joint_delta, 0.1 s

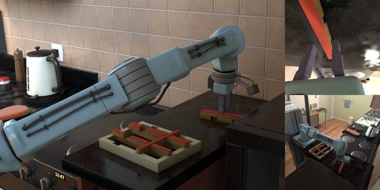R joints 32 69 64 36 -85 106 -134, 743 -192 1039, 9 9 -99, -98 -17 -10, 32. Torso joints 549. Camera -260 -825 1471, 69 65 -31, 68 -74 -4

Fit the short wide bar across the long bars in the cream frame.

R498509499504502485511500
